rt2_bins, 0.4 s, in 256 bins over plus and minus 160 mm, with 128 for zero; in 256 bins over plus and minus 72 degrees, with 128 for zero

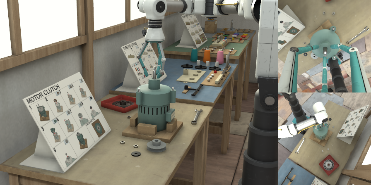R 481 -194 268, 0 1 -100, -94 -35 0, 48, tips 0 -30 200, 27 15 200, -27 16 200. Base. Camera 59 1417 696, 28 -91 -29, -96 -29 1

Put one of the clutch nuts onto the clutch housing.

0 133 139 176 127 128 131 239 128 137 126 118 123 126 138 122 126 128 128 128
